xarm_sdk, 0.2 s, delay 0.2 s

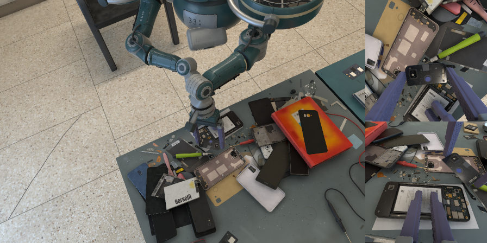R 421 150 781, 55 64 -53, 76 -65 0, 14. L 507 152 817, 21 16 -96, -1 -99 -17, 73. Camera 890 311 1665, -43 -27 -86, -35 93 -12
right.set_servo_cartesian([421.2, 149.9, 781.1, 179.7, -58.0, 49.6])
right.set_gripper_position(152)
left.set_servo_cartesian([506.8, 152.0, 816.5, -170.2, -11.9, -2.4])
left.set_gripper_position(775)

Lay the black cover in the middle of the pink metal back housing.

right.set_servo_cartesian([420.9, 149.6, 779.7, 179.8, -57.7, 49.6])
left.set_servo_cartesian([528.5, 163.7, 817.2, -170.7, -22.2, 13.7])
left.set_gripper_position(637)
